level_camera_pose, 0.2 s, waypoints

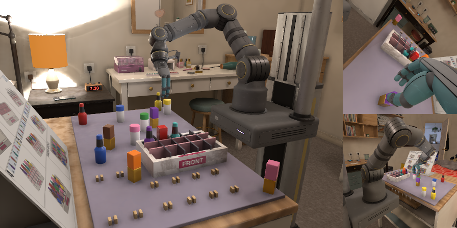R -19 243 968, -1 100 1, 17 1 -99, 26, tips 12 20 104, 18 59 105, 3 59 105. Base. Camera 377, 1 32 95, 100 -2 0
R495561492499600501517501401026t500500500i500500500m500500500 B500500500

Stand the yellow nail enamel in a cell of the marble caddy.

R492561509500600501517501401027m500500499
